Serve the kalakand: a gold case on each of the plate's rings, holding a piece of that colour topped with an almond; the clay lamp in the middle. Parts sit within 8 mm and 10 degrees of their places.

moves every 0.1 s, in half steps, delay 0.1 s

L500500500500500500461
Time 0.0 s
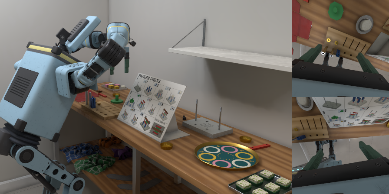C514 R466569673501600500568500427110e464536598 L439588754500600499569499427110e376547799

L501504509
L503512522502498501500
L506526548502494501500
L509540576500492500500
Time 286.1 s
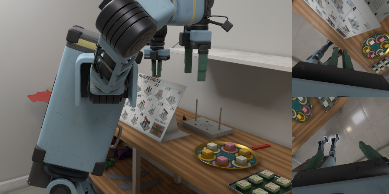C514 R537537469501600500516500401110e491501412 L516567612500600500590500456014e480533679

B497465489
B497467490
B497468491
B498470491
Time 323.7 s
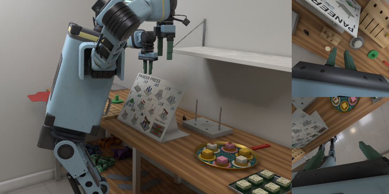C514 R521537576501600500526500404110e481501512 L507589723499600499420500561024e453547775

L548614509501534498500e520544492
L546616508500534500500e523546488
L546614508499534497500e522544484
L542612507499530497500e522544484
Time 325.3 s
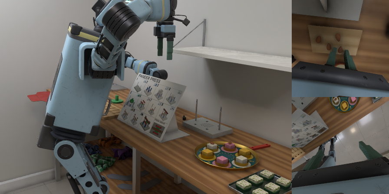C514 R521537576501600500526500404110e481501512 L523642726500600500454500589024e462568768

L500508500
L500506500500500500497
L500502500500500500496
hold
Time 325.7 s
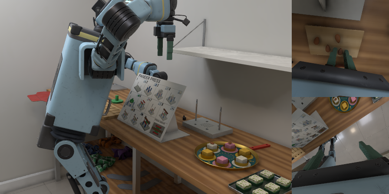C514 R521537576501600500526500404110e481501512 L523644726500600500454500589020e462569768

L500500500500500500497
hold
L500500500500500500497
hold
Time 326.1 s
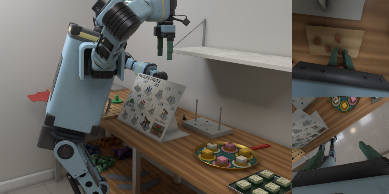C514 R521537576501600500526500404110e481501512 L523644726500600500454500589014e462569768

L500500500500500500497
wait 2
L500498500500500500496
L500484500500500500509
L500462500
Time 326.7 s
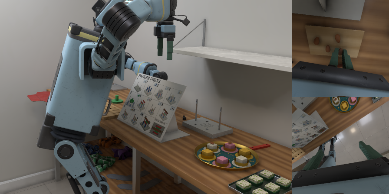C514 R521537576501600500526500404110e481501512 L523643726500600500454500589013e462568768

L498432499
L496408499e496456511
L494390498e496448511
L493380496499502502500e497450510
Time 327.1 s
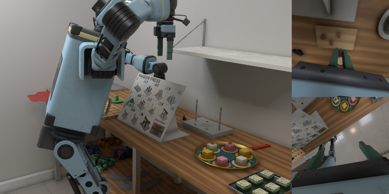C514 R521537576501600500526500403110e481501512 L523624725500600500454500589014e461559771

L489378494e498450508
L484380491502502501500e499450504
L477380486502504501500e497450503
L470382482500506500500
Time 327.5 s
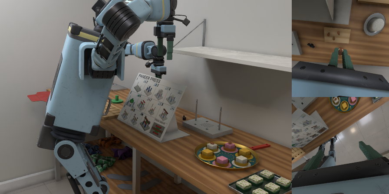C514 R521537576501600500526500403110e481501512 L520596723501600500456500590014e460548772

L459392476499506502500
L447398468499508502500
L428422456500510500500
L413444445502512501500e491464501
